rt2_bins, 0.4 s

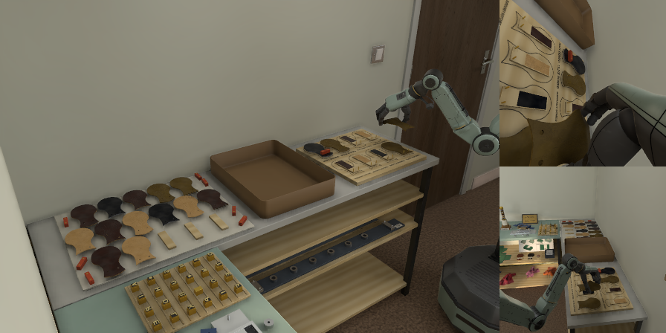R 357 -519 161, -34 -32 -89, 74 -67 -4, 82, tips 19 6 149, 31 110 150, 8 105 150, -13 49 78. Base. Camera 1923 633 879, -50 -74 -45, -82 57 -2

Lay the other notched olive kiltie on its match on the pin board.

0 117 130 115 126 128 124 79 128 128 128 128 128 128 128 128 128 128 128 128 128 128 128
